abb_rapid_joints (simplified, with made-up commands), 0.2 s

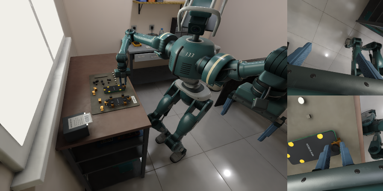R joints 100 69 -113 122 -94 77 158, 369 -294 51, 0 0 -100, -96 28 0, 24. L joints 21 123 -8 105 124 -97 8, 304 464 319, 0 0 -100, 0 -100 0, 110. Torso joints 323. Base. Camera 736 529 649, -44 -64 -62, -84 54 4
T_ROB_R: MoveAbsJ [100.0,69.3,-113.3,122.0,-94.4,76.5,158.4], v10, fine, tool0;
T_ROB_R: g_MoveTo 24.1;
T_ROB_L: MoveAbsJ [21.1,123.0,-7.6,104.6,124.0,-96.7,8.3], v10, fine, tool0;
T_ROB_L: g_MoveTo 110.0;
Set_torso [322.9];
Set_base [0.0,0.0,0.0];

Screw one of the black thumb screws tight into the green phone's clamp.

T_ROB_R: MoveAbsJ [100.3,69.4,-113.0,122.2,-94.0,77.0,158.5], v20, fine, tool0;
T_ROB_R: g_MoveTo 31.1;
Set_base [-0.1,-0.1,0.0];
